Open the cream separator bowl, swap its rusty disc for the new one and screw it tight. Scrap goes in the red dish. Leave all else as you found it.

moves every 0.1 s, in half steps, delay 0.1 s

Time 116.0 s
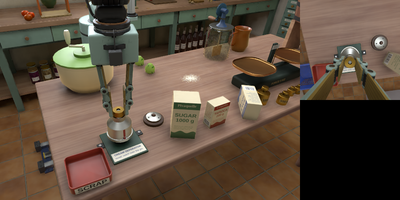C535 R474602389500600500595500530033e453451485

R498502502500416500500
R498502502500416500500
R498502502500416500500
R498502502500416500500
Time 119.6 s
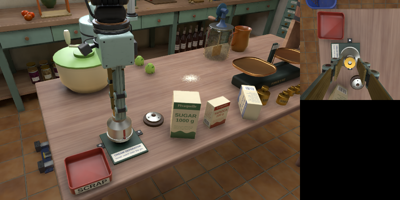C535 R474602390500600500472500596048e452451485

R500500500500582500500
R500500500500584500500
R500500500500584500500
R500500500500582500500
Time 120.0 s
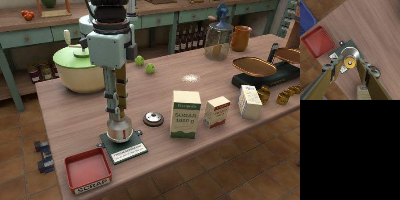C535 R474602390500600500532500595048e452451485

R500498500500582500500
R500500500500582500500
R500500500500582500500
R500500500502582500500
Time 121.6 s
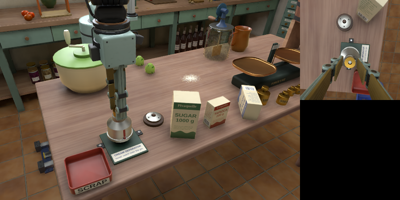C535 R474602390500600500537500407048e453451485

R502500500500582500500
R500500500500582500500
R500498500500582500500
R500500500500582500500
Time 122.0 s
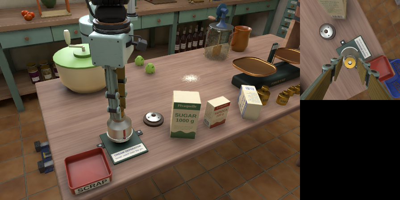C535 R474602390500600500477500403048e453451485

R500500500500582500500
R500500500500584500500
R500500500500580500500
R500500500500552500500
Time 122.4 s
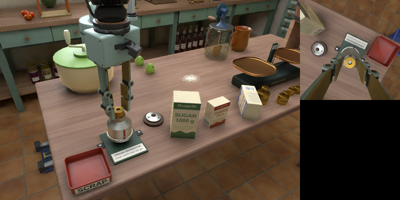C535 R474602389500600500426500433048e453451485

R500500500500520500500
hold
R500500500500498500460
R500500500500498500460
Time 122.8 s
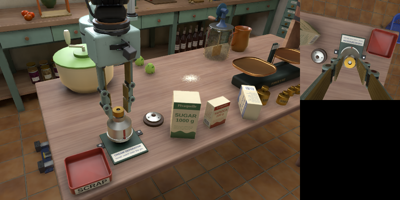C535 R474602389500600500416500446048e453451485

R500500500500500500460
R500500500500500500460
R500500500500500500466
hold
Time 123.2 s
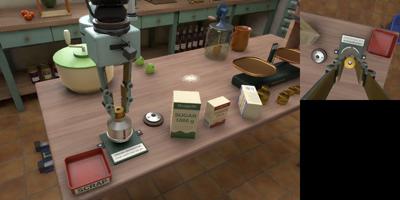C535 R474602390500600500416500446034e453451485

hold
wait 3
R500500500500466500500
R500500500500432500500
R500500500500418500500
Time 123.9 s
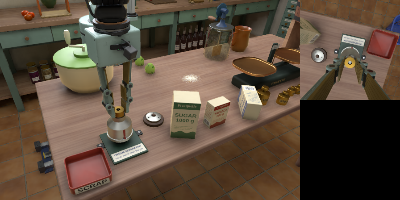C535 R474602390500600500421500439033e453451485

R500500500500418500500
R500500500500416500500
R500500500500416500500
R500500500500418500500
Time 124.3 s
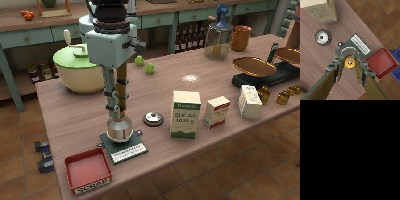C535 R474602390500600500470500404033e453451485

R500500500500418500500
R500500500500418500500
R500500500500416500500
R500500500500416500500
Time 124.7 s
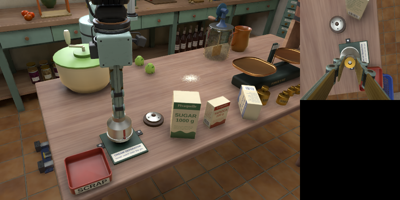C535 R474602389500600500523500403033e453451485

R500502500500418500500
R500502500500418500500
R500502500500418500500
R500502500500416500500
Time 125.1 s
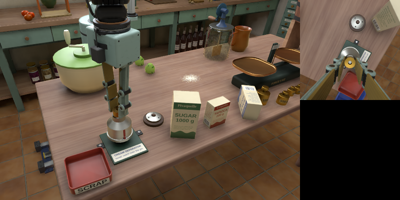C535 R474602389500600500579500439033e453451485

R500502500500416500500
R500502500500418500500
R500502500500418500500
R500502500500418500500
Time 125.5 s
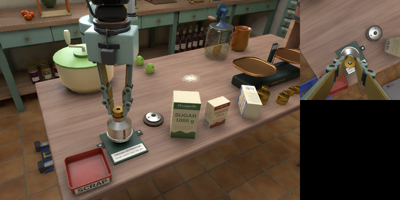C535 R474602389500600500600500496033e453451485

R500502500500418500500
R500502500500416500500
R500502500500416500500
R500502500500418500500
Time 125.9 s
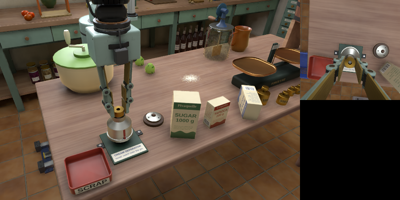C535 R474602389500600500584500554033e453451485

R500502500500418500500
R500502500500418500500
R500502500500418500500
R500502500500418500500
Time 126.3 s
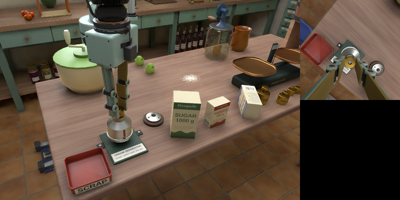C535 R474602390500600500539500592033e453450485

R500502500500416500500
R500502500500416500500
R500502500500418500500
R500502500500418500500
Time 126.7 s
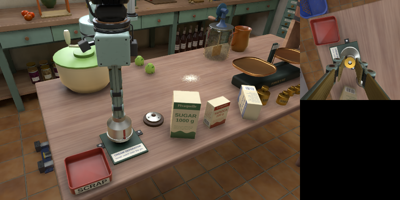C535 R474602390500600500478500598033e453450485

R500502500500418500500
R500502500500418500500
R500502500500416500500
R500504500500416500500
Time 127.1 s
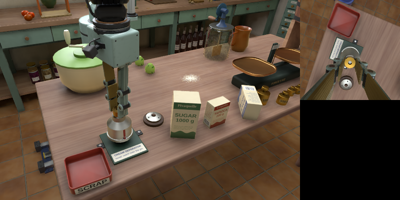C535 R474602390500600500432500574033e453450485

R500504500500418500500
R500504500500418500500
R500504500500426500500
R500504500500458500500
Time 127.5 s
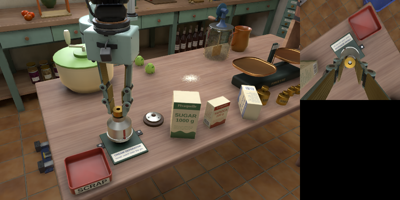C535 R474602390500600500402500521033e453450485

R500504500500486500500
hold
hold
R500504500500502500514
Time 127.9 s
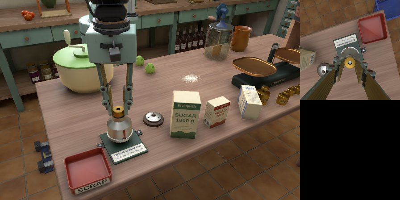C535 R474602390500600500400500494033e453450485

hold
hold
hold
hold
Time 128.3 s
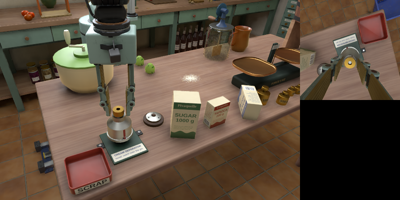C535 R474602390500600500400500495048e453451485

hold
R500500500500510500500
R500500500500540500500
R500500500500568500500
R500500500500582500500
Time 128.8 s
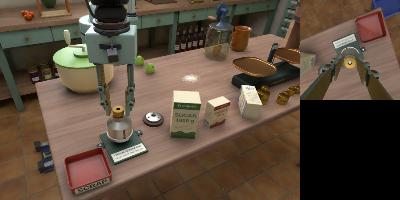C535 R474602390500600500400500507048e453451485

R500498500500584500500
R500498500500584500500
R500500500500582500500
R500500500500582500500
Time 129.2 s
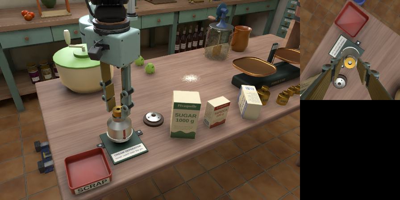C535 R474602390500600500422500563048e452450485

R500500500500582500500
R500500500500582500500
R500500500500584500500
R500500500500584500500
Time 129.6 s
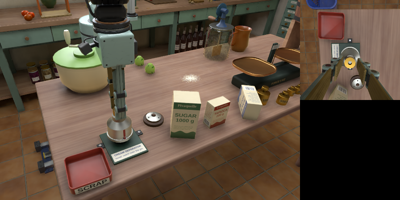C535 R474602390500600500472500596048e453450485

R500500500500582500500
R500500500500582500500
R500500500502582500500
R500500500500582500500
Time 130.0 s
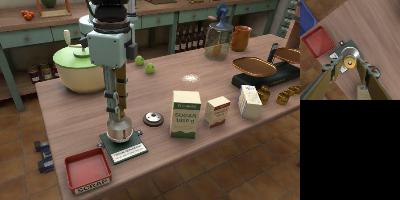C535 R474602389500600500532500595048e453450485

R500500500500582500500
R500500502500582500500
R500500500500584500500
R500500500500584500500
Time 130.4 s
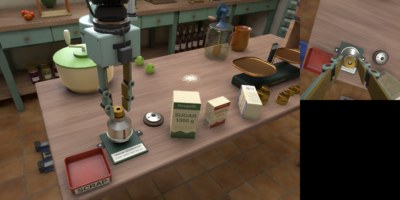C535 R474602390500600500580500560048e453450485

R500498500500582500500
R500500500500582500500
R500500500500582500500
R500500500500582500500
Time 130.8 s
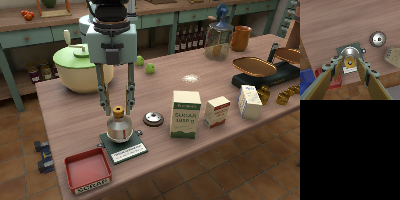C535 R474602390500600500600500503048e453450485

R500500500500582500500
R500500500500582500500
R500500500500582500500
R500498500500584500500
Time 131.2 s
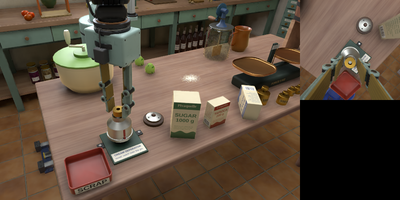C535 R474602390500600500584500445048e453451485

R500500500500584500500
R500500500500582500500
R500500500500582500500
R500500500500582500500
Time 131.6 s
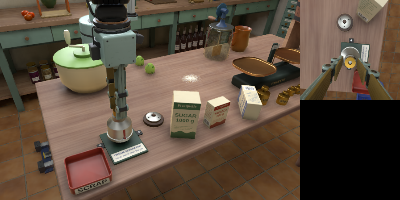C535 R474602390500600500537500407048e453451485

R500500500500582500500
R500500500500582500500
R500500500500582500500
R500500500500584500500
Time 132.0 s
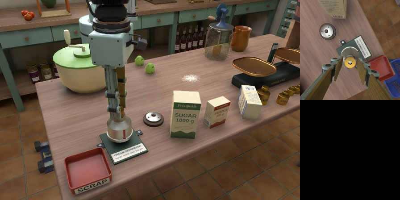C535 R474602390500600500477500403048e453451485

R500500500498584500500
R500500500498582500500
R500500500500566500500
R500500500500536500500
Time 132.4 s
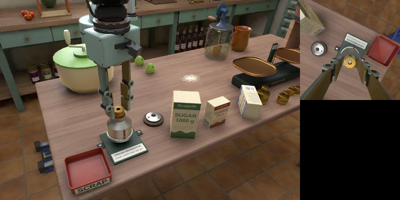C535 R474602390500600500426500433048e453450485

hold
hold
R500500500500498500460
R500500500500498500460
